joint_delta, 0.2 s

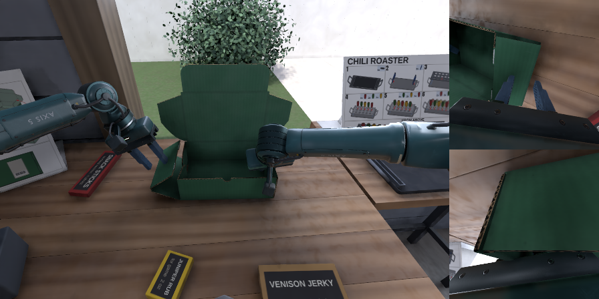R joints 90 27 -106 94 -128 71 -107, 583 -125 27, 56 -13 -82, -2 98 -18, 24. L joints 85 43 -86 79 -77 73 -144, 555 185 69, 6 -39 -92, -3 92 -39, 40. Torso joints 371. Base. Camera 113 0 452, 79 0 -61, 0 -100 0

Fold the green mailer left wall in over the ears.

R494494493496481498517500 L549497463544483470562515 T493 B500500500
